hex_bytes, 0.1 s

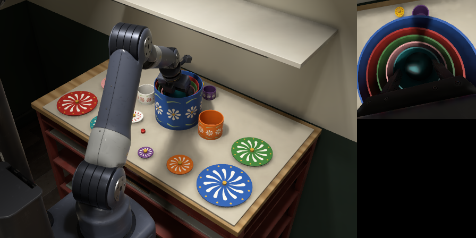R 2 936 1271, 17 94 31, 89 -1 -46, 81. Base. Camera 1038, 0 64 77, 100 0 0

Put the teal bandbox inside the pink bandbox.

80080080080080080059B800800800
